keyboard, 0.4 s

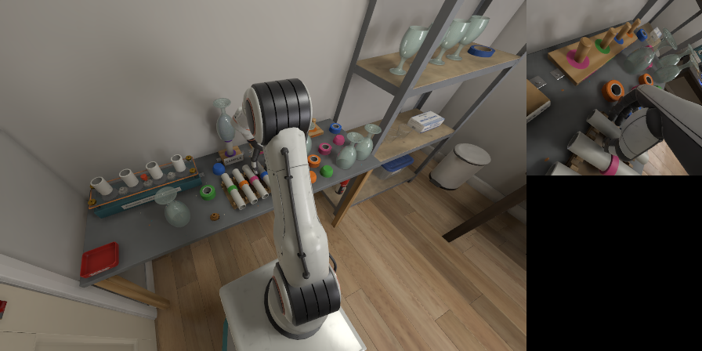R -5 722 645, -14 95 -28, 84 26 48, 39, tips 21 37 177, 33 97 178, 9 97 178, -14 57 94, -30 55 84. Base. Camera 763, 0 76 65, 100 0 0

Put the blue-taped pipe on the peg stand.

> a2 x24 thumb 0 3 0 index 0 -5 0 middle 0 -4 0
